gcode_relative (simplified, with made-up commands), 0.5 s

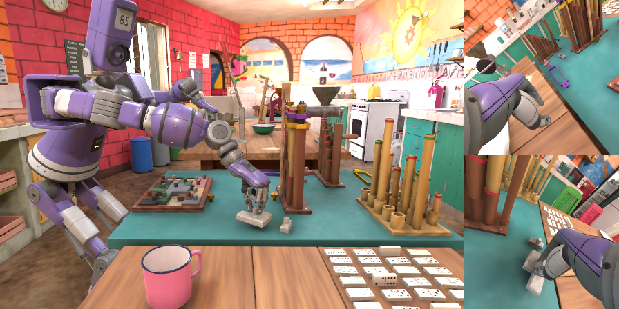R 754 -235 812, 0 0 -100, 98 -22 0, 2, tips 15 34 125, 16 58 126, 7 44 66, -10 41 58. L 422 300 950, 0 0 -100, -99 -16 0, 14, tips 15 -26 125, 15 -67 125, 6 -44 74, -10 -40 66. Base. Camera 901 -939 1128, -28 93 -22, 96 29 -1

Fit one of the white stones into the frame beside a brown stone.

T1 G91 G1 X-105.3 Y22.3 Z34.8 A0.3 B-0.3 C11.4 S0.0
T1 M100 (middle) 0.1 1.2 -1.8
T1 M100 (ring) 0.0 1.2 -1.5
T2 G91 G1 X0.0 Y0.0 Z0.0 A0.0 B0.0 C0.0 S14.3
